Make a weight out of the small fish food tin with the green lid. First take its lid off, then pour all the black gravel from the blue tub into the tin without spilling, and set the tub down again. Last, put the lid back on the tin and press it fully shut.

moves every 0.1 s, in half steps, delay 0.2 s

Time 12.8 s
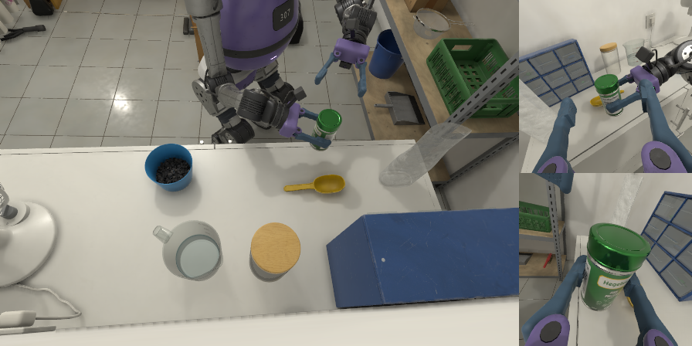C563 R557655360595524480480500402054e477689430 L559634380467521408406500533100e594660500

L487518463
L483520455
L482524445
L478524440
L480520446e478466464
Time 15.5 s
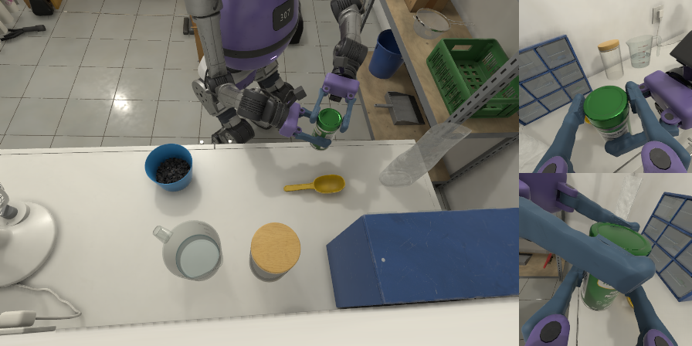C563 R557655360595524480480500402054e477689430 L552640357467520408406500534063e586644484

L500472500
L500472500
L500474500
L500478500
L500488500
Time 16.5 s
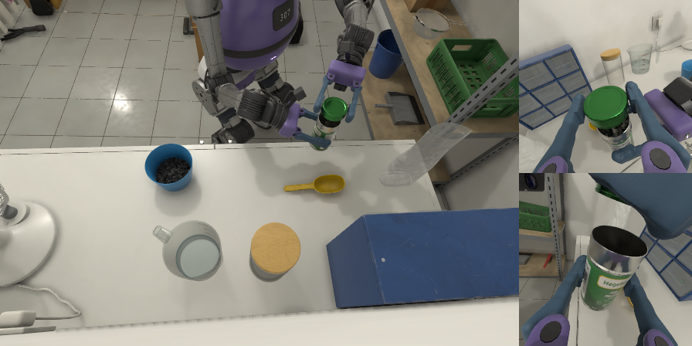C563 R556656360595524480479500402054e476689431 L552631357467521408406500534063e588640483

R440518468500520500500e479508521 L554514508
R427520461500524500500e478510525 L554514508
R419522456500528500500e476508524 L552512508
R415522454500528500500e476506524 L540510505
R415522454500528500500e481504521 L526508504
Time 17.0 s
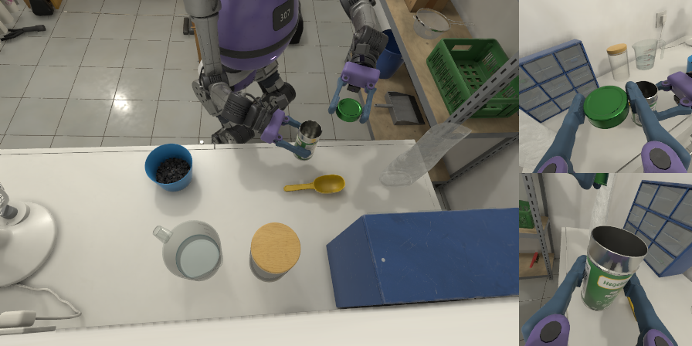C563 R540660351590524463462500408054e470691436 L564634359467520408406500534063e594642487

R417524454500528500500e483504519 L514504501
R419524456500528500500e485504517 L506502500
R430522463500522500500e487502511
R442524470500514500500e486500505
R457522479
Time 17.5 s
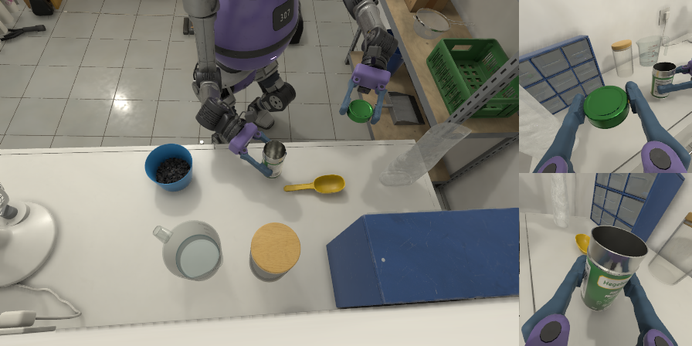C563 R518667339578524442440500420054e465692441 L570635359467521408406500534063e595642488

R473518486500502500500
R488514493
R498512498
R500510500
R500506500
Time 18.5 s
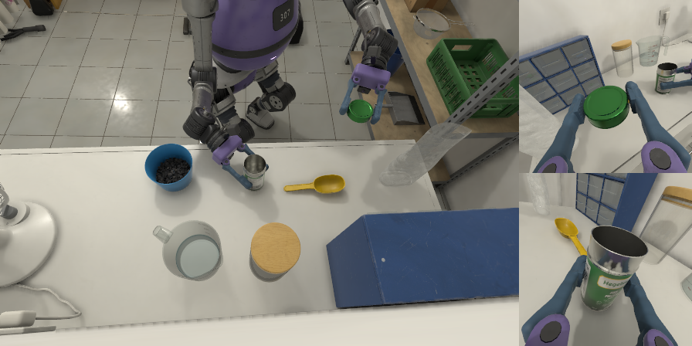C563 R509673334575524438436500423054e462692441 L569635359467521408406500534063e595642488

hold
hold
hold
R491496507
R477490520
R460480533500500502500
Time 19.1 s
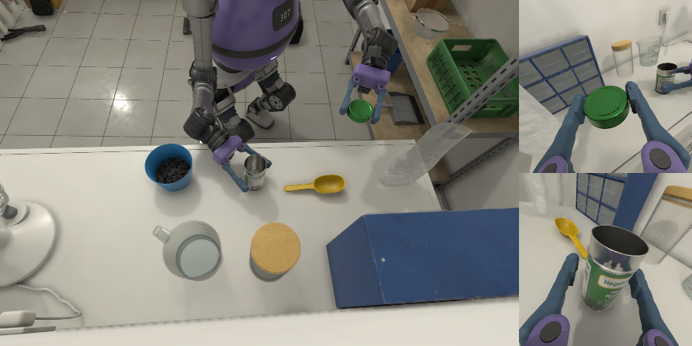C563 R509673335575524438436500423082e461692442 L570635359467521408406500534063e595642488

R445470544502502502500e470500528
R439460542507506509500e467498516
R440454532515512517500
R440460522518514523500
R441474518520516525500
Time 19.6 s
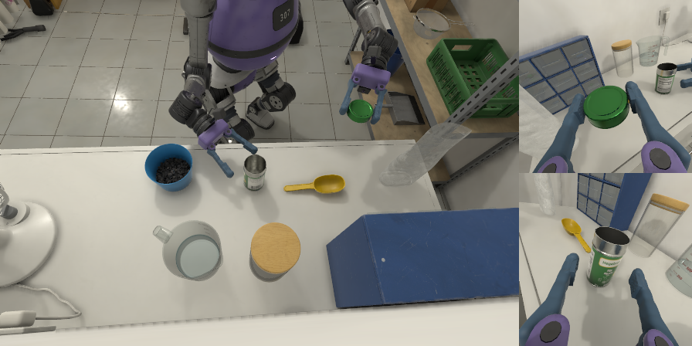C563 R494664345570533436433500426082e453692446 L570635359467521408406500534063e595642488

R441486518522518526500
R443494518522518526500
R443498518522518526500e462480469
R443500518520516525500e464478469
R440502520520516525500e444470472
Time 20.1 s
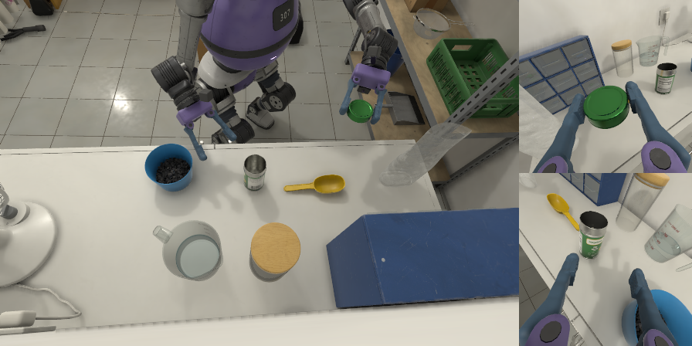C563 R478660350548560436422496438082e440687437 L569635359467521408406500534063e595642488

R440504520522518526500e417456476
R445502518520516525500e413446480
R453500517518514523500e425446483
R461498513515512517500e443452486
R471498510511508513500e459464489
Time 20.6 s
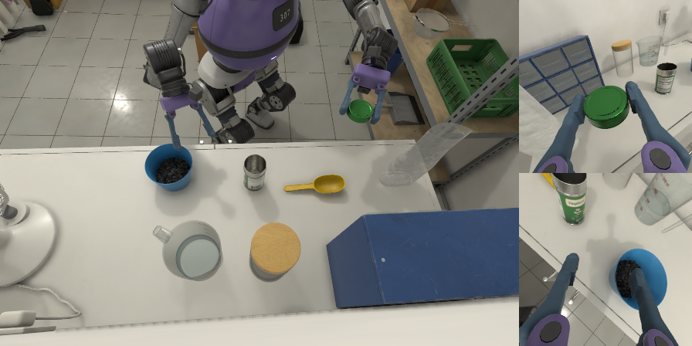C563 R463660355522579443415487449082e421675432 L570635359467521408406500534063e595642488

R481498507507504509500e476478492
Re490490495
hold
hold
R503514492500500500460e487492507
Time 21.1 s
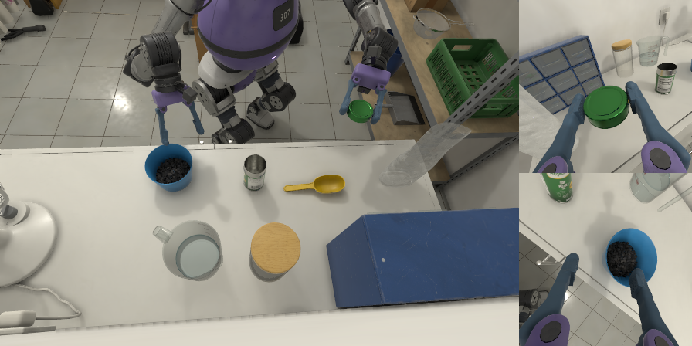C563 R459660357514584447414484451082e415670430 L570635359467521408406500534063e595642488

R505528484500500500460e477484512
R508540476500500500460e485490511
R508546470
R508548470500500500469
R508546472
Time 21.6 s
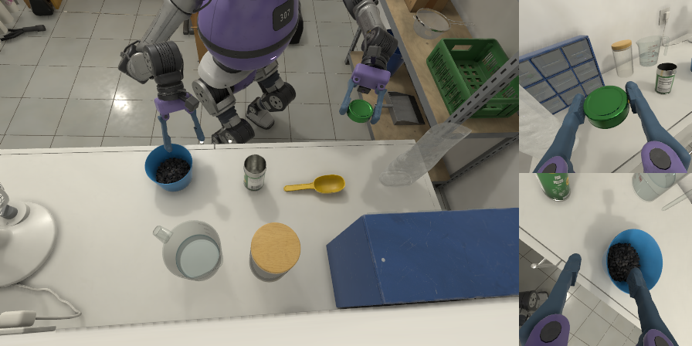C563 R460667353514584448414484451052e412668432 L570635359467521408406500534063e595642488

R506536478
R505524484
R503512492
hold
hold
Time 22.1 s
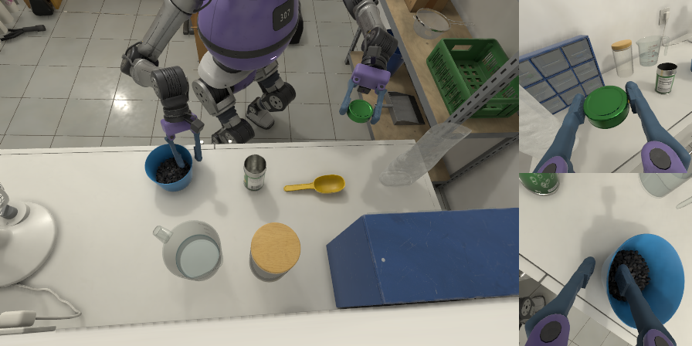C563 R462676347514584448414484451034e413669432 L569635359467521408406500534063e595642488

hold
R500500500500500500466
hold
hold
hold
hold
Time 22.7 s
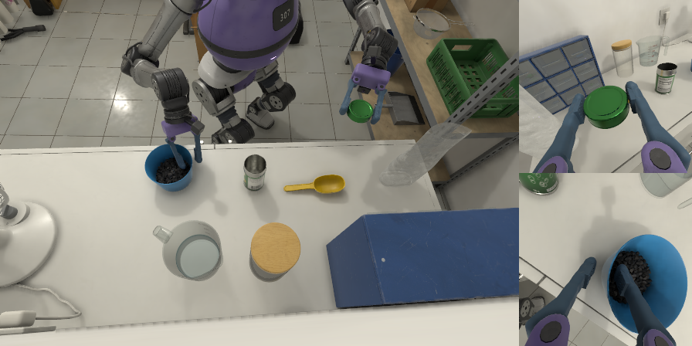C563 R462677347514584448414484451004e413669432 L570635359467521408406500534063e595642488

hold
hold
hold
R502498500
R508490501
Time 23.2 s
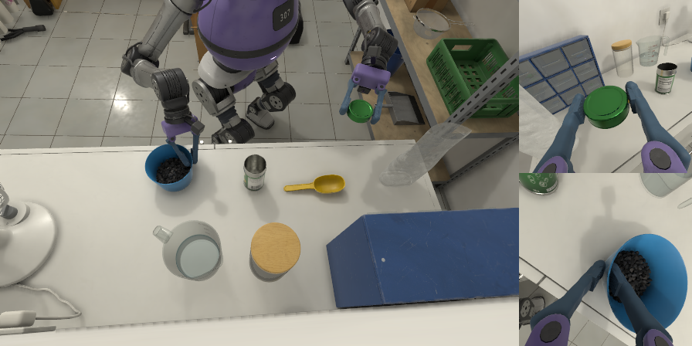C563 R462677347514584448414484451003e413669433 L570635359467521408406500534063e595642488

R514480499
R522470500
R530462500498500500500
R538454499500502498500
R546446497502504494500e504470440
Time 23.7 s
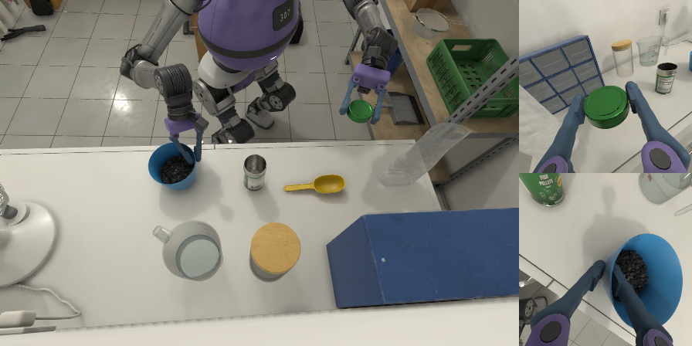C563 R466671346514584448414485452003e414668427 L569635359467521408406500534063e595642488

R554438496505508486500e501456434
R560432496508512478500e499444432
R565428495508514476500e501438430
R567428495508514474500e513444433
R569428493510514473500
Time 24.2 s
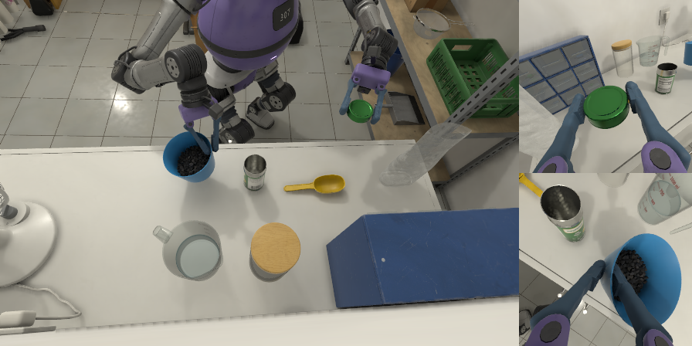C563 R482654345522584451409500460003e416655408 L569635359467521408406500534063e595642488

R571428491510514473500
R571430491510516473500
R571434491510516471500
R571440489508516468500
R569444489508516468500
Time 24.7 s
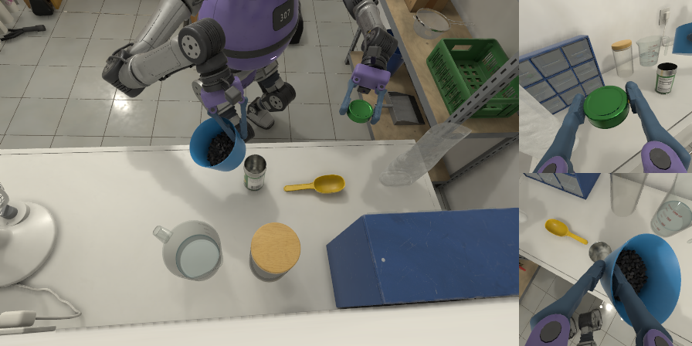C563 R501636343536582456407528475004e421638392 L570635359467521408406500534063e595642488

R567450489510516471500e528466470
R567456489510516471500e544492471
R567466489510516471500
R563478488510514471500
R555490490508512474500
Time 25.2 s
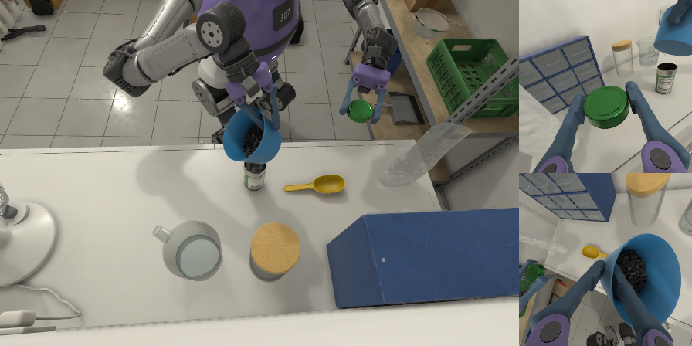C563 R521623340552574457417556496003e431632384 L569635359467521408406500534063e595642488

R547500491508512478500
R537514493507512482500
R528524494505508484500
R520526495503504490500
R512522499502504494500
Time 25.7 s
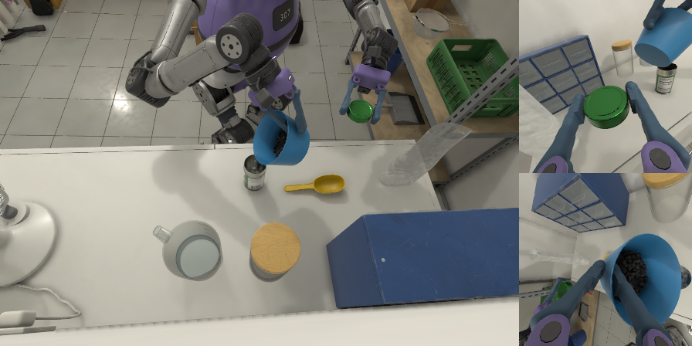C563 R531625338560567456428569507003e439639383 L570635359467521408406500534063e595642488

R506512500
hold
hold
hold
hold
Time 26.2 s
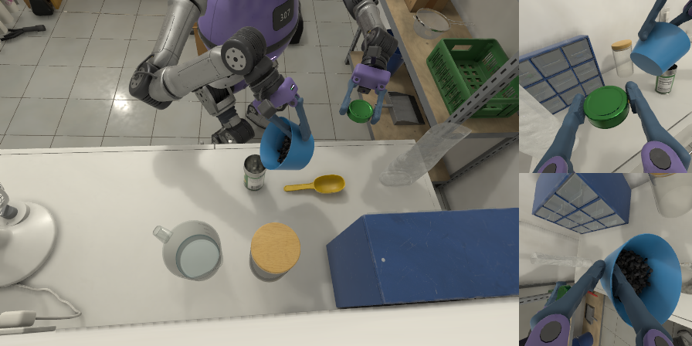C563 R532629337561566456430571509003e440641384 L570635359467521408406500534063e595642488

hold
hold
hold
hold
hold
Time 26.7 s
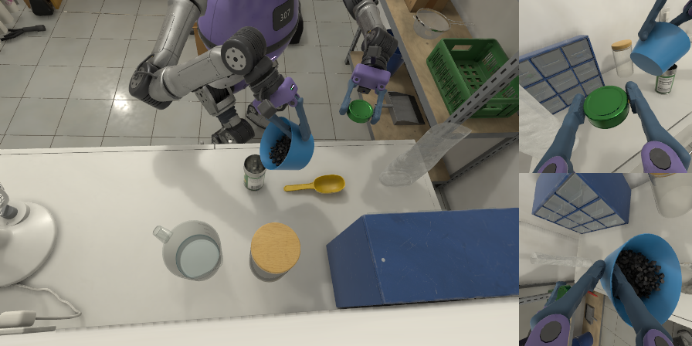C563 R532629337561566456430571509003e440641384 L570635359467521408406500534063e595642488

hold
hold
hold
hold
hold
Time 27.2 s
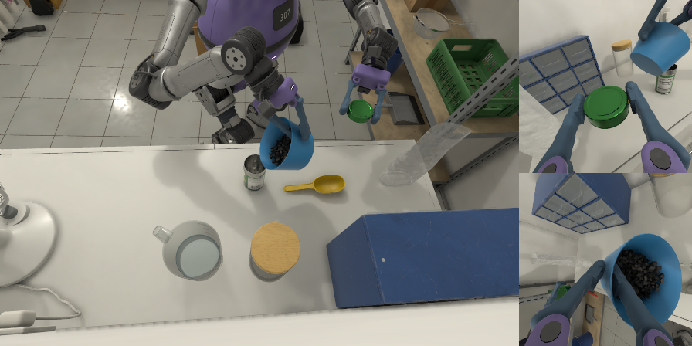C563 R532629337561566456430571509003e440641384 L569635359467521408406500534063e595642488

hold
R509500491506506494500
R511500483513510491500
R492498493501502488500
R475492512485492487500
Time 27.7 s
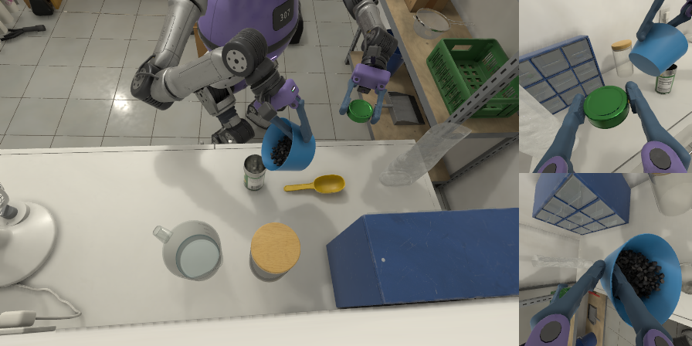C563 R534629335562566456433573515003e442642383 L570635359467521408406500534063e595642488

R488488525477488486500
R510490523479490486500 L500500500
R498494504497498488500
R473494484517506489500
R490494477525508494500
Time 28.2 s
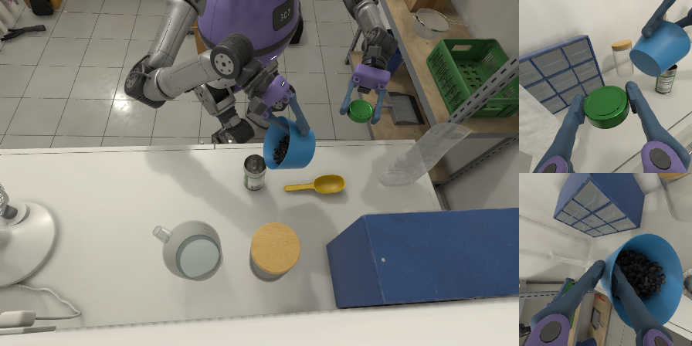C563 R532627339572551453442582502003e433647390 L570636359467521408406500534063e595642488

R515498481520508495500
R502496496502502494500 L502500500
R477494512484496493500
R488494523476492492500
R512496523478492492500
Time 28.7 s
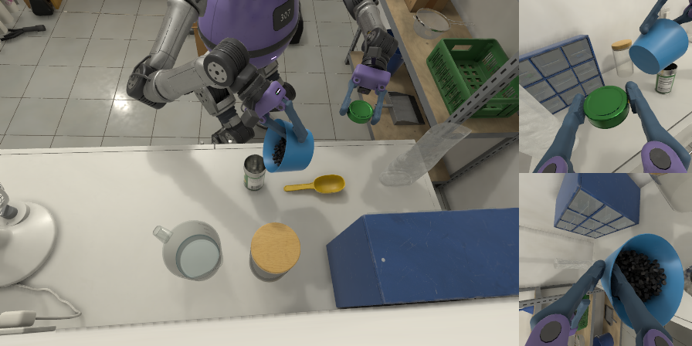C563 R529626336574550455448585509003e433648390 L569635359467521408406500534063e595642488

R502496504496498494500
R477496484514504495500
R492498477524506498500
R516498479522508498500
R502496496504502494500e496498500
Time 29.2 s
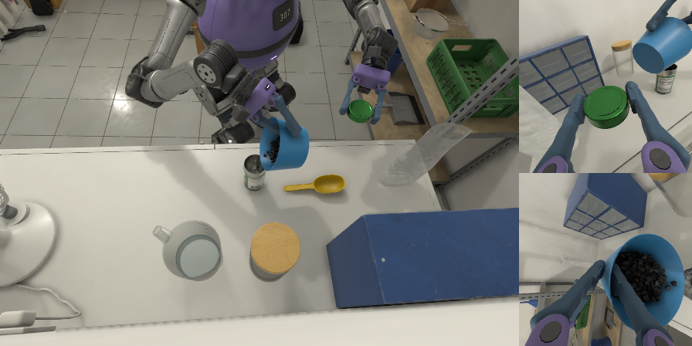C563 R529626335576548457453587513003e432650392 L569635359467521408406500534063e595642488

R475494514483496491500
R486496523474494492500
R515496521476494492500
R504496504496498494500
R477496484516502495500
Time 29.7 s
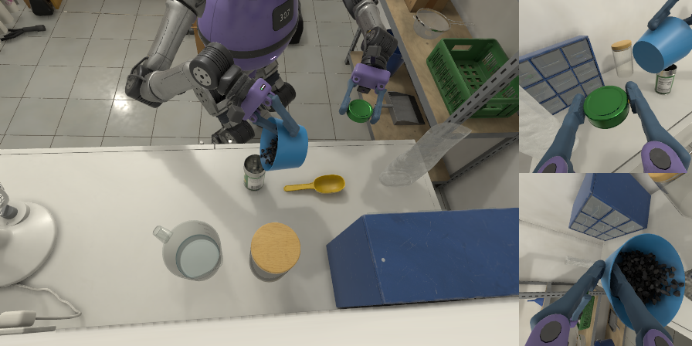C563 R529625338581536454459591500003e431655396 L570635359467521408406500534063e595642488

R490496477524506496500
R515498481522506498500
R502498496504502496500
R475496512482496493500
R486496523475494490500
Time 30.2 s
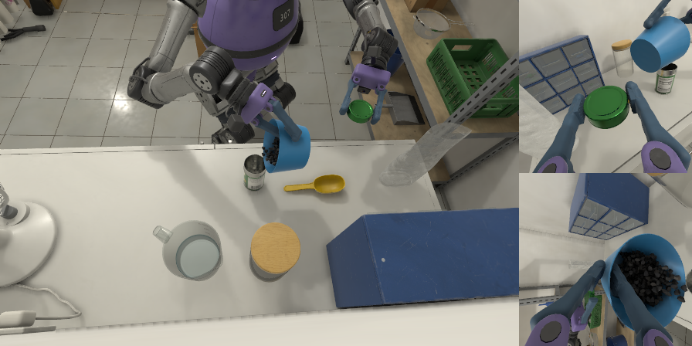C563 R526624335581538456463592512003e432653394 L570636359467521408406500534063e595642488

R512496523477496490500
R504496504494500494500
R479498484516502495500e492490497
R490498477526504498500
R515500481522504498500
